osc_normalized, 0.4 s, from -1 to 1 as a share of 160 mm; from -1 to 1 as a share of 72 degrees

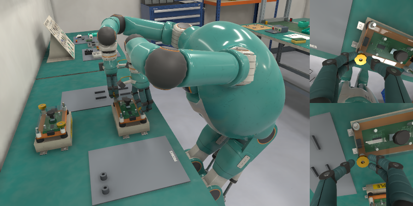R 450 -94 899, 0 1 -100, 13 99 1, 31, tips 0 -24 146, 12 23 146, -12 24 146. L 370 78 900, -2 -3 -100, 29 -96 2, 20, tips 0 20 146, 12 -17 146, -12 -19 147. Base. Camera 520 891 1347, -21 -86 -46, -96 26 -5

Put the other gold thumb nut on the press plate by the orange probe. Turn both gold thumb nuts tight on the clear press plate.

[0.004, 0.002, -0.001, 0.000, -0.004, 0.653, 0.51, 0.000, 0.000, 0.000, 0.000, 0.000, 0.000, 0.000, 0.000, 0.000, -0.008, -0.002, 0.000, -0.011, -0.005, -0.654, 0.91, 0.000, 0.000, 0.000, 0.000, 0.000, 0.000, 0.000, 0.000, 0.000, 0.000, 0.000, 0.000]
